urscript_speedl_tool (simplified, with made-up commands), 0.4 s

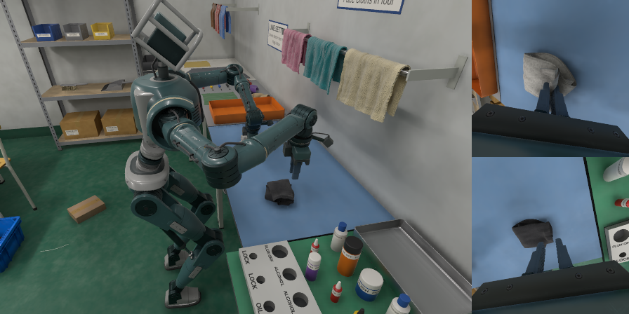R 194 513 744, -1 100 8, 5 8 -100, 22. L 72 635 1209, -4 82 57, 5 57 -82, 6. Base. Camera 1472, 0 52 86, 100 0 0

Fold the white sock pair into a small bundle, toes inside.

right: speedl(in_tool([0.000, 0.000, 0.000, 0.00, 0.00, 0.00]), a=5)
right: rq_move(203)
left: speedl(in_tool([0.000, 0.000, 0.000, 0.00, 0.00, 0.00]), a=5)
left: rq_move(203)
set_base([0.000, 0.000, 0.000])
